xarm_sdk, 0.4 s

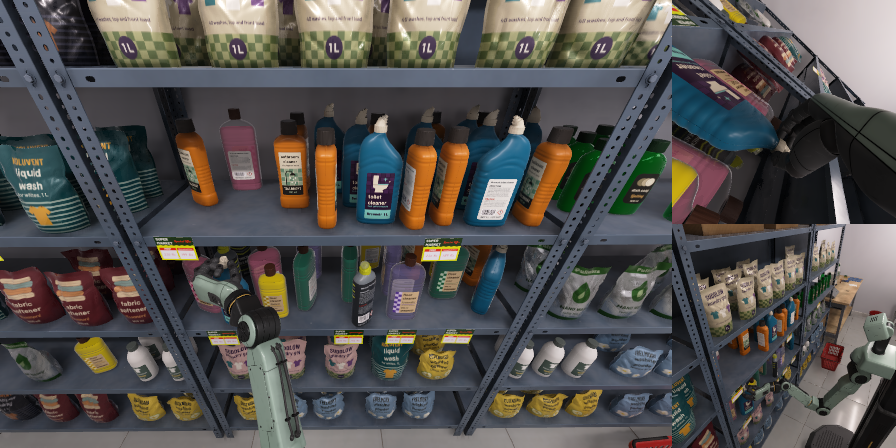R 695 313 1026, 99 14 3, -14 99 0, 19, tips 22 39 148, 31 80 150, 7 74 148, -13 50 69. Base. Head 0 31. Camera 121 1 1512, 85 0 -52, 0 -100 0
arm.set_servo_cartesian([695.0, 313.5, 1025.8, 7.5, 88.4, 15.4])
arm.set_gripper_position(140)
arm.move_thumb(22.1, 39.1, 147.8)
arm.move_index(31.2, 79.9, 149.8)
arm.move_middle(7.4, 74.4, 148.0)
arm.move_ring(-13.3, 50.2, 68.7)
base.move(0.0, 0.0, 0.0)
head.move(0.0, 31.5)

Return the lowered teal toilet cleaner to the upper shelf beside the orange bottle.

arm.set_servo_cartesian([675.2, 312.2, 1038.8, 3.8, 87.9, 12.0])
arm.set_gripper_position(27)
arm.move_thumb(21.5, 61.3, 140.2)
arm.move_index(29.0, 64.7, 145.4)
arm.move_middle(7.4, 64.7, 145.2)
arm.move_ring(-13.3, 51.2, 67.0)
